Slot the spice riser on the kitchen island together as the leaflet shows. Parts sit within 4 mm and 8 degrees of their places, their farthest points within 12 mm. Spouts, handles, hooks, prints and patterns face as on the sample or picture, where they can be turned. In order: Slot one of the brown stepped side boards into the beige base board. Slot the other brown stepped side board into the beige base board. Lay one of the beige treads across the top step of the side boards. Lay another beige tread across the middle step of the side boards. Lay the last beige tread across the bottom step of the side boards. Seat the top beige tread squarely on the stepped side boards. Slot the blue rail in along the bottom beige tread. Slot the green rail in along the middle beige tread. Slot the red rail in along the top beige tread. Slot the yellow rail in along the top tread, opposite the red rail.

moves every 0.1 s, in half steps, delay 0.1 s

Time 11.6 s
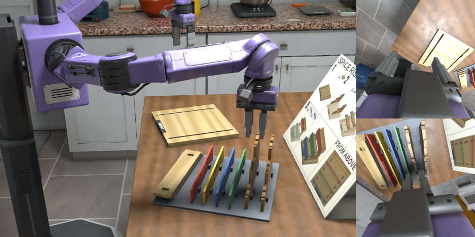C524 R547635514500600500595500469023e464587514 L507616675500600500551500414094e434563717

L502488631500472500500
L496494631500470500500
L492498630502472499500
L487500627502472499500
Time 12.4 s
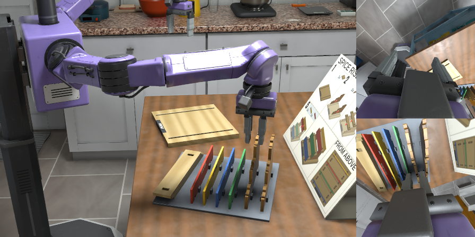C524 R547636514500600500595500469023e463588514 L504615718500600499576500435094e422564734

hold
hold
hold
hold
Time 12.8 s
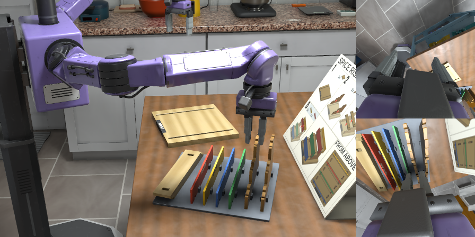C524 R547636514500600500595500469023e463588514 L504614719500600500577500436094e421564735

R498518501
R498540501500498500500
R498560501
R500568500
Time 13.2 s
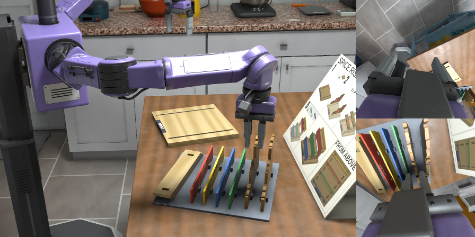C524 R547642514500600500595500470023e463590514 L504614719500600500577500436094e421564734

R500568500
R500562500
R500548500
R500536500
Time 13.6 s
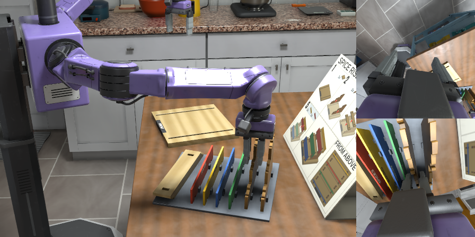C524 R547654514500600500595500470023e463592514 L504614719500600500577500436094e421564734

R500518500 L500500500
hold
hold
R500498500500500500477
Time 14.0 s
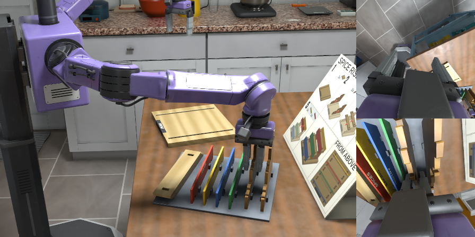C524 R547656514500600500596500470023e464592514 L504614719500600500577500436094e421564734

hold
R500500500
hold
R500498500
R501486502
